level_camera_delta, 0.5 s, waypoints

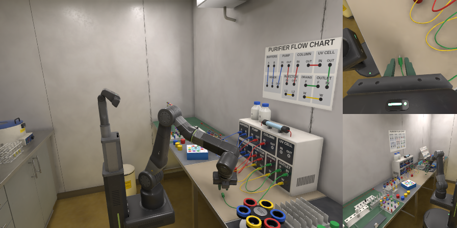R 242 627 932, 7 86 50, 99 0 -14, 26. Base. Camera 683, -1 23 97, 100 4 0

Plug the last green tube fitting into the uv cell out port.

R501539499499496500500 B500500500
